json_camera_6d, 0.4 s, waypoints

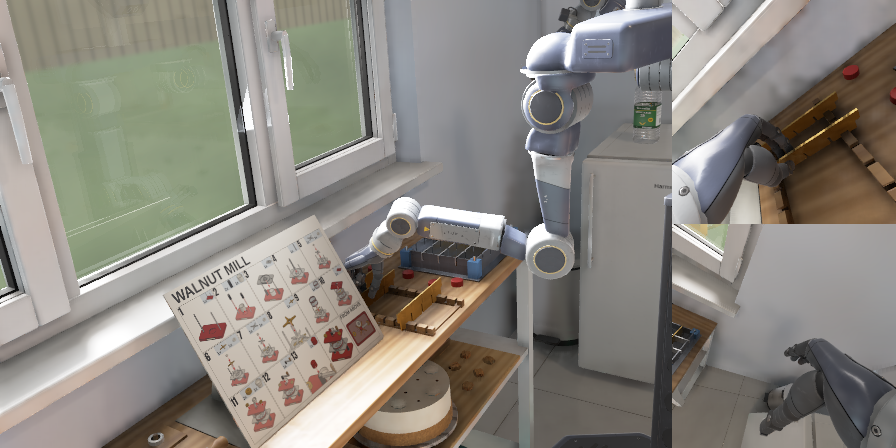R 606 -413 1848, 10 94 33, -65 -19 74, 96, tips 15 -12 123, 21 106 124, 4 106 125, -13 107 122, -28 104 102. L 72 157 1536, 6 93 36, 82 16 -56, 8, tips 15 -35 124, 24 -58 126, 6 -58 125, -10 -40 66, -21 -39 60. Base. Camera 706, -10 -94 -33
{"right": {"position": [0.606, -0.413, 1.848], "rotation": [-0.755, 0.287, -0.589, -0.647, -0.185, 0.739], "gripper": 0.096, "thumb": [0.015, -0.012, 0.123], "index": [0.021, 0.106, 0.124], "middle": [0.004, 0.106, 0.125], "ring": [-0.013, 0.107, 0.122], "little": [-0.028, 0.104, 0.102]}, "left": {"position": [0.072, 0.157, 1.536], "rotation": [0.575, -0.326, 0.751, 0.816, 0.156, -0.557], "gripper": 0.008, "thumb": [0.015, -0.035, 0.124], "index": [0.024, -0.058, 0.126], "middle": [0.006, -0.058, 0.125], "ring": [-0.010, -0.040, 0.066], "little": [-0.021, -0.039, 0.060]}, "base": [0.000, 0.000, 0.000]}

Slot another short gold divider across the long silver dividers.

{"right": {"position": [0.606, -0.413, 1.847], "rotation": [-0.755, 0.288, -0.589, -0.647, -0.186, 0.739], "gripper": 0.096, "thumb": [0.015, -0.012, 0.123], "index": [0.021, 0.106, 0.124], "middle": [0.004, 0.106, 0.125], "ring": [-0.013, 0.107, 0.122], "little": [-0.028, 0.104, 0.102]}, "left": {"position": [0.072, 0.156, 1.536], "rotation": [0.575, -0.326, 0.751, 0.816, 0.156, -0.557], "gripper": 0.000, "thumb": [0.015, -0.040, 0.124], "index": [0.024, -0.052, 0.126], "middle": [0.006, -0.053, 0.125], "ring": [-0.010, -0.040, 0.066], "little": [-0.021, -0.039, 0.060]}, "base": [0.000, 0.000, 0.000]}
